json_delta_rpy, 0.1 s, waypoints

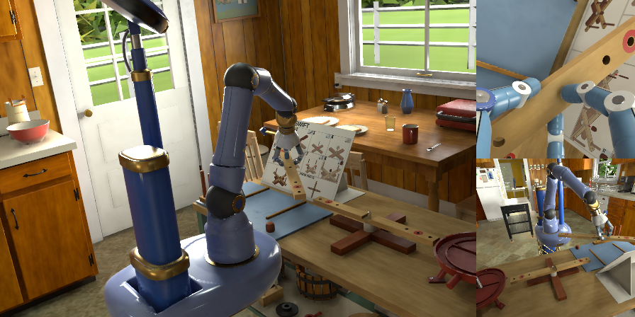R 505 247 1000, 26 37 -89, 97 -10 24, 29, tips 0 -26 146, 12 8 144, -24 13 147. Base. Camera -651 -1132 1617, 53 79 -31, 80 -59 -11

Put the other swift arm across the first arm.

{"arm": {"position": {"x": -3.7, "y": -32.0, "z": -0.3}, "rotation": {"roll": -0.3, "pitch": 0.4, "yaw": -4.7}, "grip": 0.10, "thumb": {"thumb_x": -1.0, "thumb_y": 16.7, "thumb_z": -7.1}, "index": {"index_x": 1.3, "index_y": 0.8, "index_z": 1.1}, "middle": {"middle_x": 17.0, "middle_y": -19.8, "middle_z": -11.9}}, "base": {"forward": 0.4, "left": -0.5, "turn_left": 0.0}}
